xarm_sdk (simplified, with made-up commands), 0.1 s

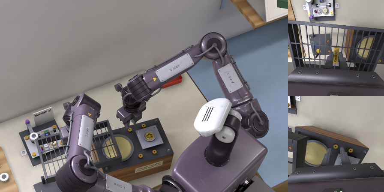R 450 -16 196, 0 0 -100, -3 -100 0, 25. L 485 216 245, 0 0 -100, -41 -91 0, 14. Base. Camera -234 713 1802, 38 -44 -82, -69 -72 7
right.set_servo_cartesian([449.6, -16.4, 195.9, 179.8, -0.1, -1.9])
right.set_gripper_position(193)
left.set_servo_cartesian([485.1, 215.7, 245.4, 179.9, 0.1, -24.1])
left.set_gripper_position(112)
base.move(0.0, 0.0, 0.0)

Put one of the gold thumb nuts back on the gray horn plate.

right.set_servo_cartesian([449.1, -15.8, 193.7, 179.9, -0.2, -1.9])
left.set_servo_cartesian([485.1, 215.8, 246.6, 180.0, 0.1, -24.1])
left.set_gripper_position(0)
base.move(0.2, 0.1, 0.0)
